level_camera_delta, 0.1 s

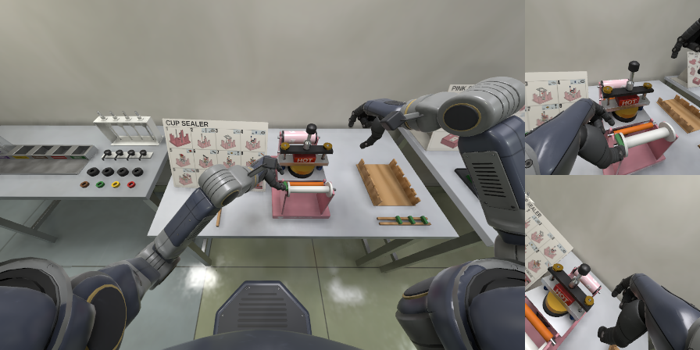R 268 317 394, -6 97 24, -25 -25 93, 38, tips 15 10 124, 15 83 125, 6 44 74, -10 40 66, -21 39 60. L 59 436 323, 65 76 4, 2 4 -100, 25, tips 16 -19 124, 15 -74 126, 7 -44 72, -10 -41 63, -22 -40 57. Base. Head 0 52. Camera 1413, 0 79 61, 100 0 0

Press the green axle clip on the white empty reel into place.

R500500500500500500499t500500500i500500500m500500500r500500500l500500500 L505501501499500518499t500500500i500500500m500500501r500500502l500500501 B500500500 E499499
